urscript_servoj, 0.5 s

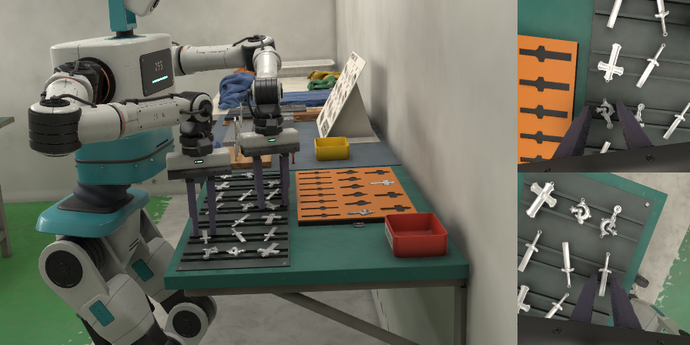R joints 75 72 -83 133 82 -88 -49, 324 -276 826, 0 0 -100, -94 -35 0, 24. L joints 94 -4 -103 76 -83 78 14, 433 -87 826, 0 0 -100, -90 -43 0, 46. Torso joints 301. Base. Camera 751 -1515 1291, -23 94 -26, 97 22 -6
servoj([1.3103, 1.2499, -1.4482, 2.3229, 1.4262, -1.5389, -0.8571]) # right
rq_move(207) # right
servoj([1.6382, -0.0729, -1.7913, 1.3251, -1.4474, 1.3675, 0.2522]) # left
rq_move(164) # left
set_torso([0.301])
set_base([0.000, 0.000, 0.0000])

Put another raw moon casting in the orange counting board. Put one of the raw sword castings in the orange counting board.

servoj([1.3038, 1.2489, -1.4520, 2.3200, 1.4179, -1.5329, -0.8583]) # right
rq_move(255) # right
servoj([1.6336, -0.0734, -1.7953, 1.3273, -1.4512, 1.3625, 0.2555]) # left
rq_move(202) # left
